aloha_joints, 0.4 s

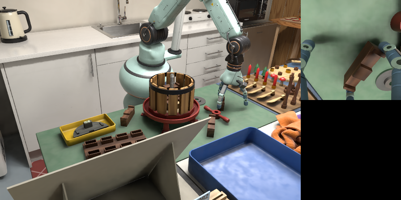R joints -9 28 102 -4 43 150, 462 69 30, -4 -3 -100, -74 -67 5, 129, tips 0 -82 147, 60 32 150, -60 32 150. Torso joints 243. Base. Camera 1138 -778 576, -74 48 -47, 54 84 -1
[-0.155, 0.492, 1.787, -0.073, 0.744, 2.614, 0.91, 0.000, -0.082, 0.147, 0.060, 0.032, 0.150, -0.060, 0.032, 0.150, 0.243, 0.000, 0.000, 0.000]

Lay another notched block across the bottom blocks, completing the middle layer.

[-0.140, 0.369, 1.750, -0.059, 0.902, 2.600, 0.80, 0.000, -0.081, 0.146, 0.050, 0.031, 0.152, -0.049, 0.030, 0.152, 0.243, 0.000, 0.000, 0.000]
